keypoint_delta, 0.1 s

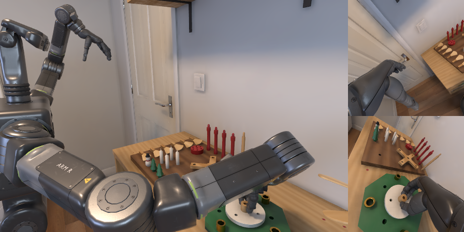R 177 377 456, -6 100 1, 1 -1 100, 13, tips 15 30 124, 24 60 126, 6 55 124, -10 43 56, -22 42 51. L -377 -16 1043, 0 100 0, -86 0 -52, 96, tips 15 12 123, 21 -106 124, 4 -106 125, -13 -107 122, -28 -104 102. Base. Camera 437, -1 27 96, 100 4 0

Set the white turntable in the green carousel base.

R501500500499500495499500504t500499500i500503500m500502500r500500500l501499500 L500500500 B500500500
